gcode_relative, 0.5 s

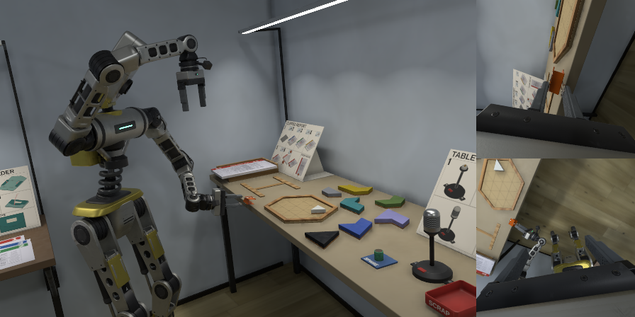R 402 38 491, 0 0 -100, 0 -100 0, 110. L 391 324 36, 71 69 -16, -12 -11 -99, 29. Base. Camera 1145 -1191 599, -43 88 -22, 90 41 -11

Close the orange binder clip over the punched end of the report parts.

T2 G91 G1 X-87.5 Y49.1 Z4.2 A3.5 B-3.3 C-0.2 S18.9
